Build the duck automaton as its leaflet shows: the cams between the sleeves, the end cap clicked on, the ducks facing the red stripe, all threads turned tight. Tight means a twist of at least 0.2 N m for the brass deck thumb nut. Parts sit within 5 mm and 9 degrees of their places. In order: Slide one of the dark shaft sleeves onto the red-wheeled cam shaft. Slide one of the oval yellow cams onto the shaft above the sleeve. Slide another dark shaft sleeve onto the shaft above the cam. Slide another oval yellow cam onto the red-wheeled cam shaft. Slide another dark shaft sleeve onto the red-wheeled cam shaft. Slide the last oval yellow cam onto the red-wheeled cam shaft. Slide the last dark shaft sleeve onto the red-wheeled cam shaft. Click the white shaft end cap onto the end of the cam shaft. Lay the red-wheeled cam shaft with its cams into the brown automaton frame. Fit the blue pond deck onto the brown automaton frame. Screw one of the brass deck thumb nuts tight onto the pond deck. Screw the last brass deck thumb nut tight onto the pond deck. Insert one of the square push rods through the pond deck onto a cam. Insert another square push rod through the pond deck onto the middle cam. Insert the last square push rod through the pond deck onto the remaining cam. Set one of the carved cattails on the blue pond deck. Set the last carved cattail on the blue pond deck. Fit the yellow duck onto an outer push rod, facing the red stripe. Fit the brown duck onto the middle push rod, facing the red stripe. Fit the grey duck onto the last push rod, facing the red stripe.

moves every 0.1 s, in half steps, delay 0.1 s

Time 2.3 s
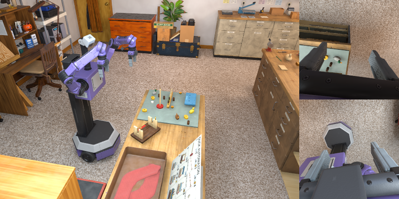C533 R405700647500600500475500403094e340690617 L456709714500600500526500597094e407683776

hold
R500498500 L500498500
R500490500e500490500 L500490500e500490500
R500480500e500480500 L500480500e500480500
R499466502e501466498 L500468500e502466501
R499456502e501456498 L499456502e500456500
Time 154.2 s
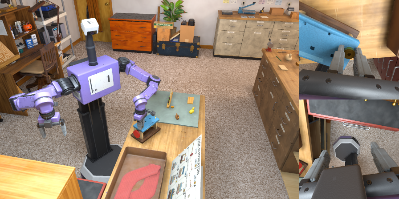C533 R372697468500600500401500483094e310675513 L481748541500600500455499411024e502704621

hold
hold
hold
L500486500
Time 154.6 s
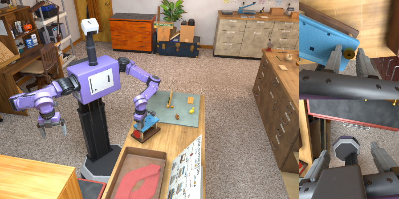C533 R372697468500600500401500483094e310675513 L481748541499600499454499411034e502704622

L499464502
L500444500
L500436500e506462492
L500448500e503472492
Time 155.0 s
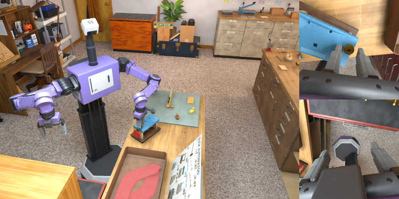C533 R372697468500600500401500483094e310675513 L481740541499600499454499411034e503699621

L499468502
hold
hold
hold
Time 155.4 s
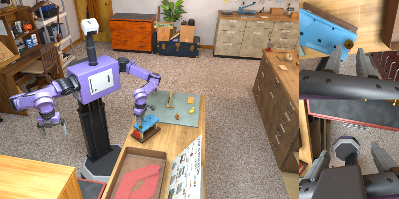C533 R372697468500600500401500483094e310675513 L480736541499600499454499411034e503697621

B499500501
B490500507
L500500500 B475500518
B461499530
R493492512 L494494511 B456498536
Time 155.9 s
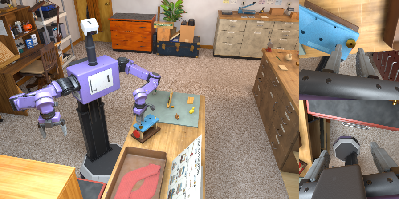C533 R373698470500600501402500481094e308675517 L479737546498600500456499410034e497697631

L496494512 B462499530
B477499517
R506508489 L504506491
hold
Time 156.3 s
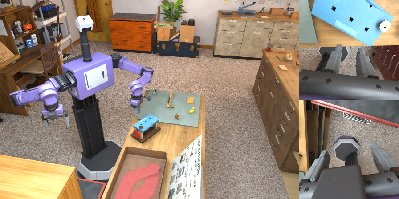C533 R373696482501600499404500473094e307675520 L473735565500600498463498407034e489697646

hold
hold
hold
hold
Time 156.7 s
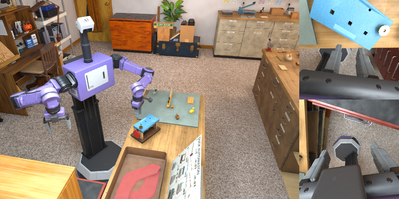C533 R374697480500600500404500474094e307675520 L475737563499600499463499407034e490697645

L501500498
hold
hold
R499498502
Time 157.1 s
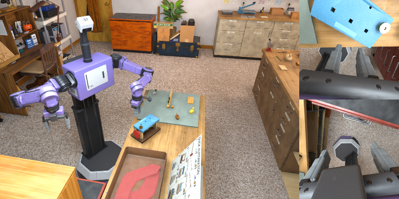C533 R374697480500600500404500474094e307675520 L474737563499600499463499407034e490697645

hold
hold
L520504510500500500506
L543510519
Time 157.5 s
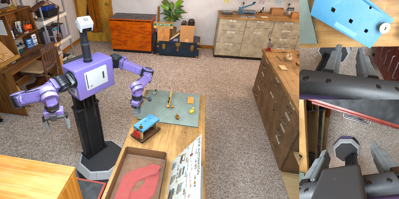C533 R373697480500600500404500474094e307675520 L474736563499600499463499407034e490697645

L573516536e515514544
L591520548e516516552
L606524559500502500500e515524564
L611526565e514520565
